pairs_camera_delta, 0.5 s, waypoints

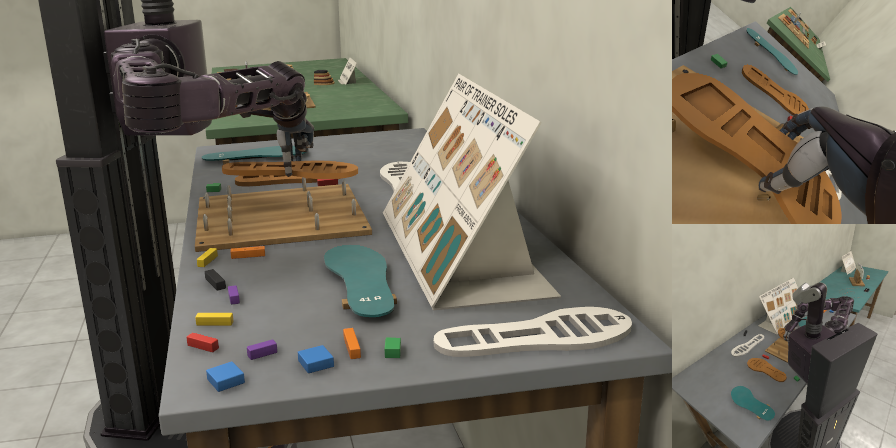R -87 -117 1509, 6 94 34, 10 -34 93, 59, tips 13 2 105, 20 73 106, 5 75 105, -8 36 47, -18 35 43. Base. Camera 502, -5 -94 -34

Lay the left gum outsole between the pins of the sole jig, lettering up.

position x=-33 y=+6 z=+42 rotation rx=-0.3 ry=-12.6 rz=-4.2 grip=-14 thumb thumb_x=+1 thumb_y=+27 thumb_z=-2 index index_x=-2 index_y=-14 index_z=-1 middle middle_x=+0 middle_y=-14 middle_z=-2 ring ring_x=+0 ring_y=+0 ring_z=+0 little little_x=+0 little_y=-1 little_z=+1 | base forward=+0 left=+0 turn_left=+0.0
